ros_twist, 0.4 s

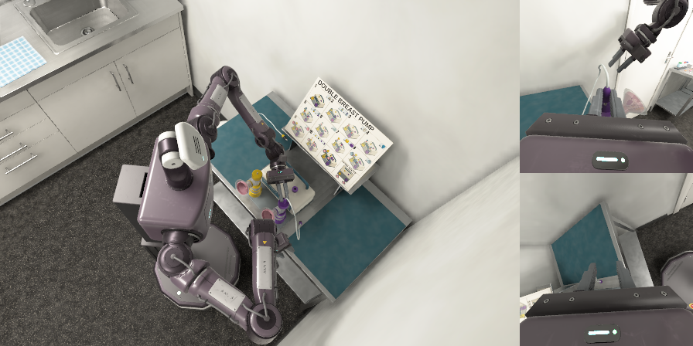R 432 -99 216, 57 0 -82, -74 -43 -52, 37. L 414 119 229, 24 -96 -13, -97 -24 1, 13. Base. Camera 255 -428 1553, 3 44 -90, 100 7 7

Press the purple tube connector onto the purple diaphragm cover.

right_twist: {linear: {x: -0.002, y: 0.000, z: 0.001}, angular: {x: 0.00, y: 0.00, z: 0.00}}
right_gripper: {position: 0.037}
left_twist: {linear: {x: -0.002, y: 0.000, z: -0.049}, angular: {x: 0.08, y: 0.01, z: 0.00}}
left_gripper: {position: 0.007}
cmd_vel: {linear: {x: 0.000, y: 0.000}, angular: {z: 0.000}}
